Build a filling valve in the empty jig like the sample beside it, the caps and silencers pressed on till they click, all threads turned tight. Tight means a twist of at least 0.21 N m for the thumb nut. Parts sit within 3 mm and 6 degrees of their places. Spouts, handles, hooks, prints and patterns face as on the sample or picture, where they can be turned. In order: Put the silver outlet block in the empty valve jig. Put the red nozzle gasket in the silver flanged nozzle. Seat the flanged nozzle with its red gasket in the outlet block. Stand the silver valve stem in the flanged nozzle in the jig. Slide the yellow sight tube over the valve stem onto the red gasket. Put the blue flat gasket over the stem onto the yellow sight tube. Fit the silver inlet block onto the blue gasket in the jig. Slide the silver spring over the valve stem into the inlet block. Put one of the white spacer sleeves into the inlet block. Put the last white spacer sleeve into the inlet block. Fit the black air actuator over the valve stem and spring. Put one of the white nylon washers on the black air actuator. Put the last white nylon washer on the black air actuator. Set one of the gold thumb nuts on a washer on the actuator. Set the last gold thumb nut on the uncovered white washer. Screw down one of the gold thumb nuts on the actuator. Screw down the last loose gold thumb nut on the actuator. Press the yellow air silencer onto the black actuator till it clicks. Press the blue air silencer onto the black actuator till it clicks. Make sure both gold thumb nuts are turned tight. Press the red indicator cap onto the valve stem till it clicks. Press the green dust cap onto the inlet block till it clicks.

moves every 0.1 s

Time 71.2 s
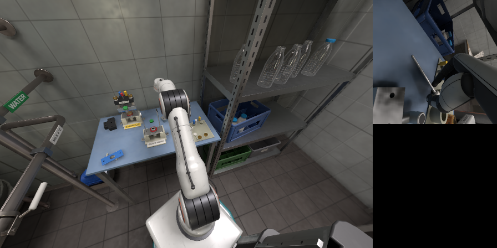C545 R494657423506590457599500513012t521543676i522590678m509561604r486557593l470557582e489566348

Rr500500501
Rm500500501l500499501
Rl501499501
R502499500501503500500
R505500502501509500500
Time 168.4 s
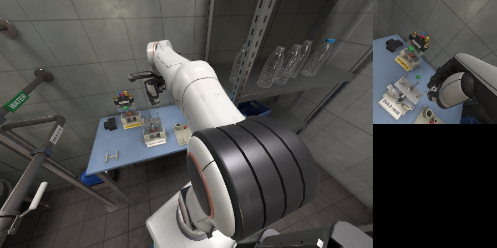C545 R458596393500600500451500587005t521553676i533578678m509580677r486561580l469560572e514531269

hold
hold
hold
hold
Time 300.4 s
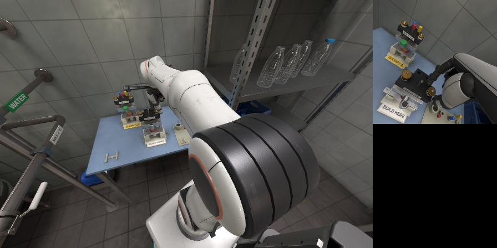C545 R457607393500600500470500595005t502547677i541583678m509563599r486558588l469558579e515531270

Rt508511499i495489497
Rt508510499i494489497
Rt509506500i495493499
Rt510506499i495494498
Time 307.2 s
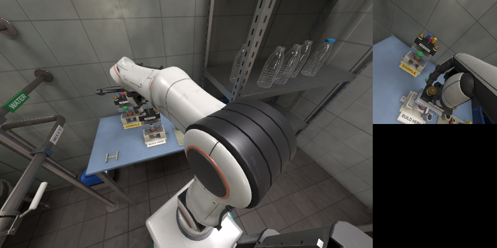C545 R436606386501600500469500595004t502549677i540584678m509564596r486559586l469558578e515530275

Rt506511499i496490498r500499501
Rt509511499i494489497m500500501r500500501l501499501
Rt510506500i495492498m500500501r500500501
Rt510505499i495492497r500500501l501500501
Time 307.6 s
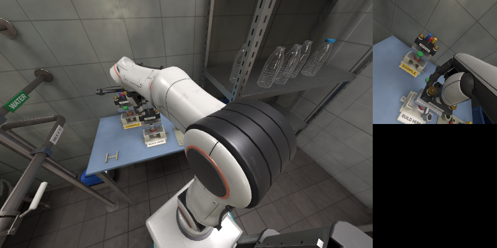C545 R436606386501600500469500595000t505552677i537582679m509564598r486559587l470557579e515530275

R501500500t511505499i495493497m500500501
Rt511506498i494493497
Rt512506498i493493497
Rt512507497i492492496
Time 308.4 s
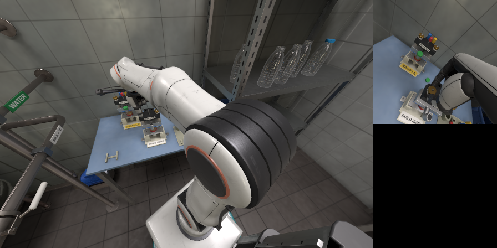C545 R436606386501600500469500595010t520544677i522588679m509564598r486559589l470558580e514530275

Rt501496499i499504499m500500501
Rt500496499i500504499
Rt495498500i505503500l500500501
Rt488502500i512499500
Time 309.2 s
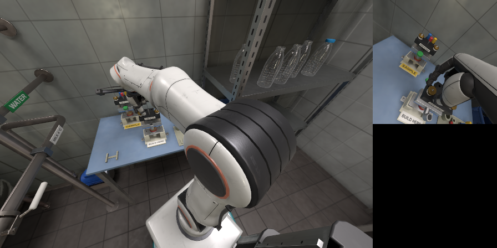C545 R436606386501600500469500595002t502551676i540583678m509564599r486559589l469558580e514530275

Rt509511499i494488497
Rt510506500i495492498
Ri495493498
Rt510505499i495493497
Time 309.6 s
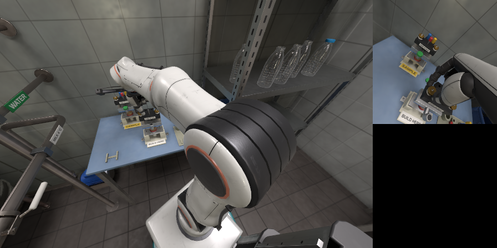C545 R436606386501600500469500595000t506551677i537582679m509564599r486559589l469558580e514530275

Rt510505498i494493497
Rt511506498i493493497
Rt512507497i493493496
Rt512508497i493492496
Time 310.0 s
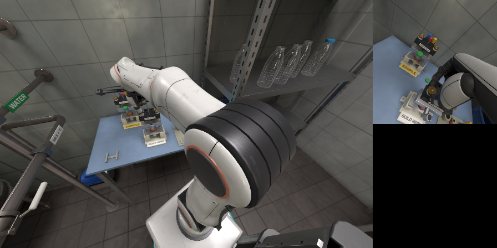C545 R436606386501600500469500595008t513547676i529587678m509564599r486559589l469558580e514530275

Rt512509497i494491497
Rt511510497i496490497
Rt505500500i497500500
Rt502497500i498503500
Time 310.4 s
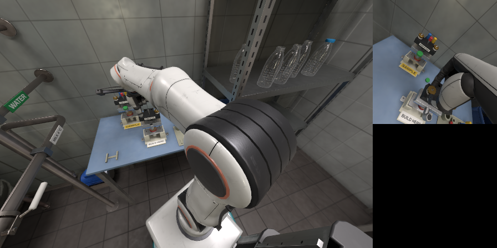C545 R436606386501600500469500595012t520543677i522589678m509564599r486559589l469558580e514530275

Rt501496500i499504500
Rt498497500i502503500
Rt491500500i509500500
Rt485505500i515496500
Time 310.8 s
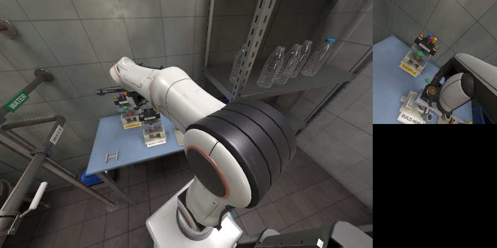C545 R436606386501600500469500595016t514541677i529591679m509564599r486559589l469558580e515530275

Rt484509500i515492500
Rt491509499i509492499
Rt500509499i501491499
Rt507510499i495490498
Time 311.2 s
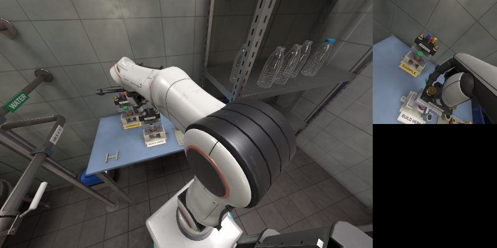C545 R436606386501600500469500595000t504552676i540581678m509564599r486559589l469558580e514530275

Rt509510499i494489497
Rt509506500i495493498
Rt509505499
Rt510505499i494493497
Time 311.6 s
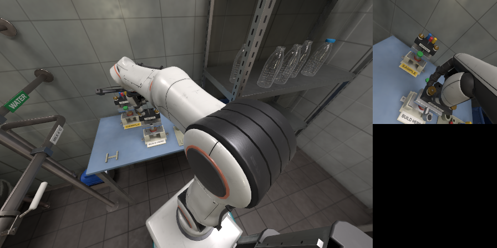C545 R436606386501600500469500595001t507551677i537582679m509564599r486559589l469558580e514530275

Rt511506498i493493496
Rt512506498i493493497
Rt512508497i493492496
Rt512509497i493491497
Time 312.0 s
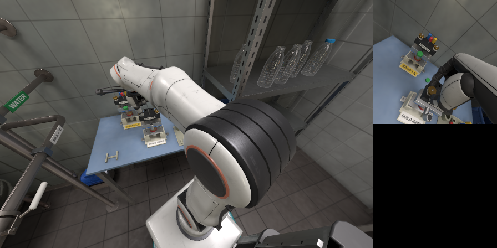C545 R436606386501600500469500595009t514546677i528587679m509564599r486559589l469558580e514530275

Rt511510497i494490497
Rt509511497
Rt503499500i498501500
Rt501496499i500504499
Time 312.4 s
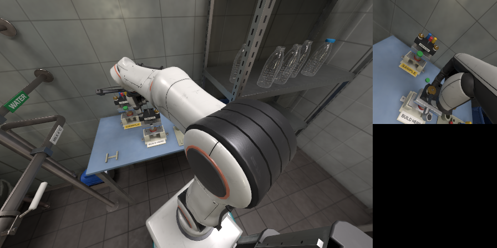C545 R436606386501600500469500595012t520543677i522589679m509564599r486559589l469558580e514530275

Rt499496499i501504499
Rt494498500i507502500
Rt487502500i513498500
Rt484507500i516493500
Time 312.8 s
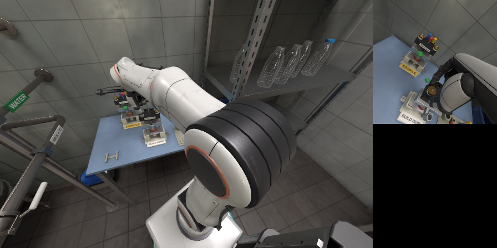C545 R436606386501600500469500595014t511542676i533590678m509564599r486559589l469558580e515530275

Rt487510500i511491500
Rt496510500i504492500
Rt505511499i497490498
Rt509511499i494489497
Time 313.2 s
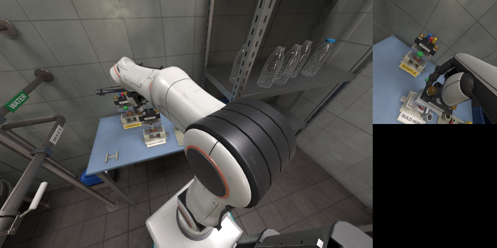C545 R436606386501600500469500595000t504553676i539581678m509564599r486559589l469558580e514530275

Rt510506500i495492498
Ri495493498
Rt510505499i495493497
Rt511505498i494493496
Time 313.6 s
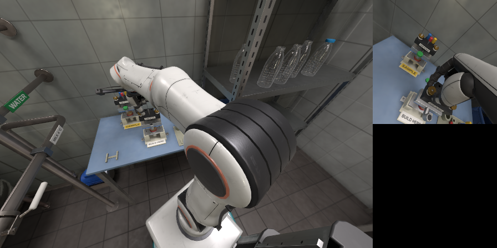C545 R436606386501600500469500595002t507551677i536583679m509564599r486559589l469558580e514530275

Rt512506497i493493496
Rt513507498i492493497
Rt513508498i493492497
Rt512510497i494490497
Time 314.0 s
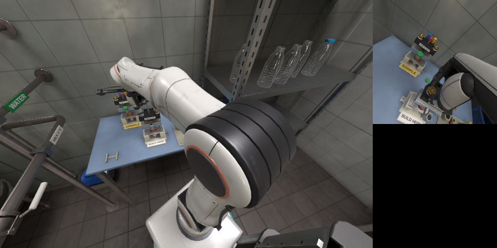C545 R436606386501600500469500595009t516545677i526588679m509564599r486559589l469558580e514530275

Rt510511497i496489497
Rt505499499i497500499
Rt502496499i499503499
Rt501496500i500504500
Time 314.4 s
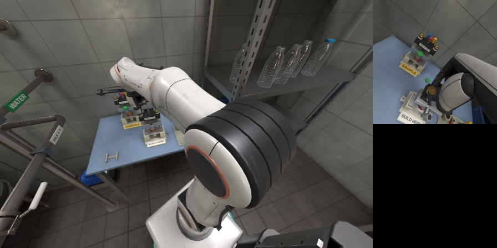C545 R436606386501600500469500595014t521542676i522590678m509564599r486559589l469558580e514530275

Rt496497500i504503500
Rt489501500i510500500
Rt483506500i515495500
R501500500t484509500i514492500
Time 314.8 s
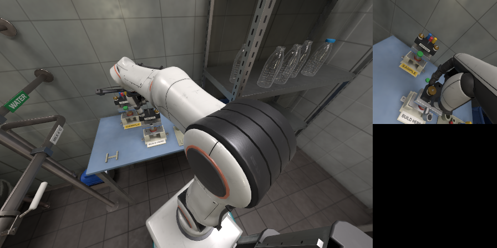C545 R436606386501600500469500595011t506544677i536589678m509564599r486559589l469558580e514530275

Rt492509500i507491500
Rt502510499i499490498
Rt509511499i495489498
Rt509510499i494489497
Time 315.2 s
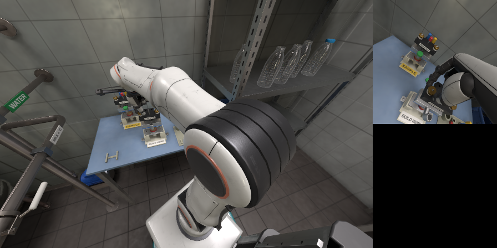C545 R436606386501600500469500595000t504553676i539581678m509564599r486559589l469558580e514530275

Rt509505500i495492498
Rt510505499i495493497
Rt511505499i494493497
Rt512505498i493493496
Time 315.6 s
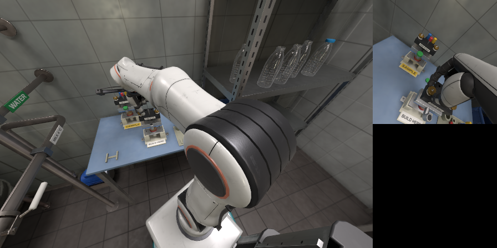C545 R436606386500600500469500595003t508550677i534584679m509564599r486559589l469558580e514530275

Rt513506498i493493497
Rt513507497i493492496
Rt512509497i494490496
Rt510510497i495489497
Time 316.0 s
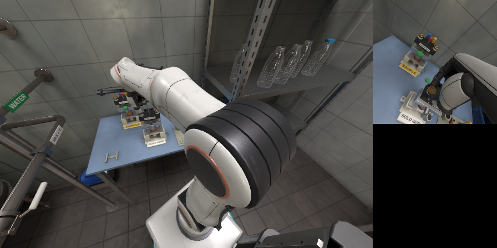C545 R436606386501600500469500595010t518545677i525588678m509564599r486559589l469558580e514530275

Rt508511497
Rt502498500i498502500
Rt501495500i500505500
Rt499496499i502504499
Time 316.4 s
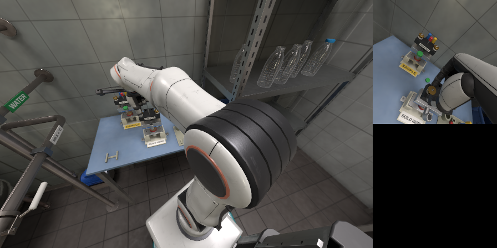C545 R436606386500600500469500595015t521542677i522591679m509564599r486559589l469558580e515530275

Rt492499500i507501500
Rt485504500i513497500
Rt483508500i515493500
Rt489509500i511492500
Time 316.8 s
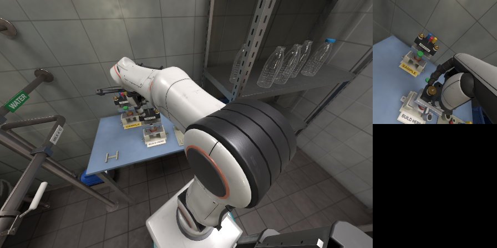C545 R436606386501600500469500595008t504546677i538587678m509564599r486559589l469558580e514530275

Rt498509500i502491499
Rt506511499i496489498
Rt509511499i494489497
Rt509506500i495492498
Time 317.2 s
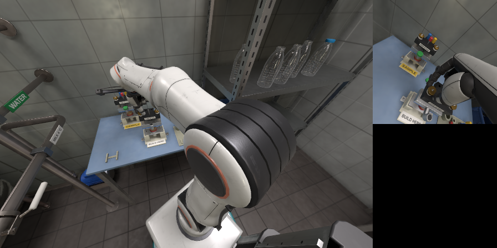C545 R436606386501600500469500595000t504553677i538581678m509564599r486559589l469558580e515530275

Rt510505499
Rt511505499i495493497
Rt511505498i493493496
Rt511506497i492493496
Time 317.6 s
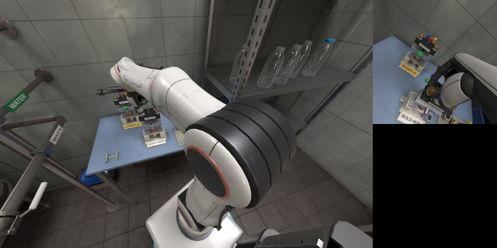C545 R436606386500600500469500595005t510549677i533585679m509564599r486559589l469558580e514530275

Rt512507497i492492496
Rt512509497i494491497
Rt511510497i495490497
Rt509511497
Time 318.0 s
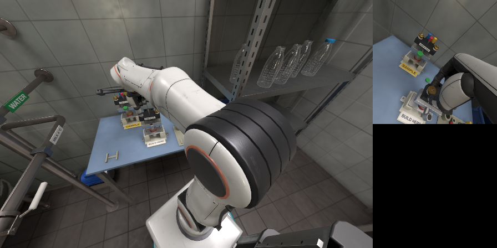C545 R436606386501600500469500595010t519545677i523588678m509564599r486559589l469558580e514530275

Rt503499500i497501500
Rt502496500i499504500
Rt501496500i500504500
R500500500t495498500i505502500
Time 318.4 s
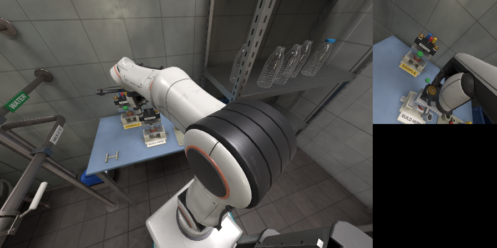C545 R436606386501600500469500595016t521541677i523591678m509564599r486559589l469558580e515530275

Rt488502500i512499500
Rt483506500i515494500
Rt486509499i513492499
Rt494509499i505492499
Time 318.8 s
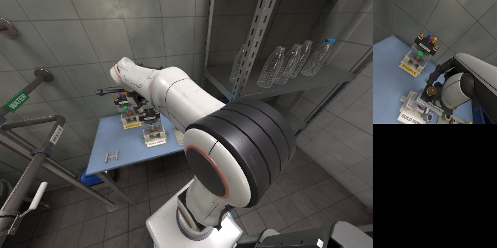C545 R436606386501600500469500595005t502548676i540585678m509564599r486559589l469558580e514530276

Rt503510499i498491498
Rt508511499i494489498
Rt510507500i495492498
hold
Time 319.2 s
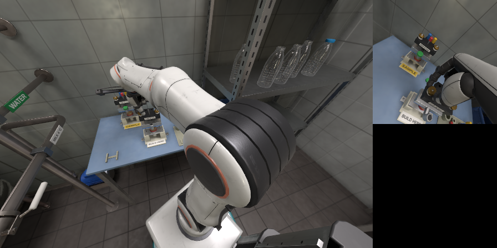C545 R436606386501600500469500595000t505552676i537581678m509564599r486559589l469558580e514530276

Rt510505499i495493497
Rt510506498i494493497
Rt512506498i493493497
Rt512507498i493493497
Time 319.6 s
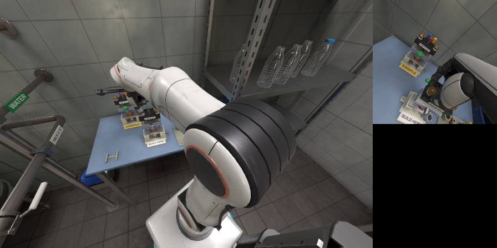C545 R436606386500600500469500595006t510548677i532585679m509564599r486559589l469558580e514530275

Rt513508497i493492496
Rt512509497i494491497
Rt511511497i496490497
Rt505500500i497501500
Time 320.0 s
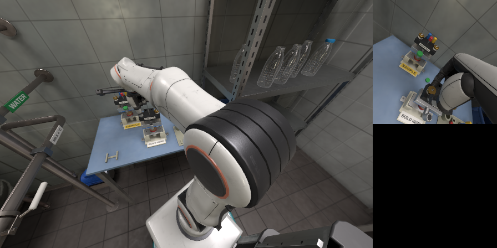C545 R436606386501600500469500595010t519544677i523588679m509564599r486559589l469558580e514530275

Rt503497500i499503500
Rt501496500i499505500
Rt498497499i502503499
Rt491500500i509500500
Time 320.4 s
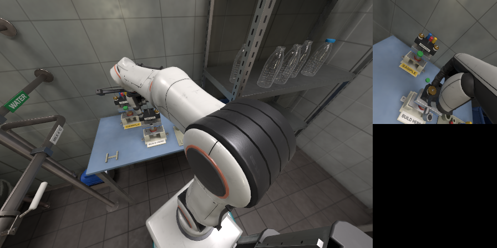C545 R436606386501600500469500595016t519540676i524592678m509564599r486559589l469558580e514530276

Rt485505500i515496500
Rt484509500i515492500
Rt490509499i508492499
Rt500510499i501491499
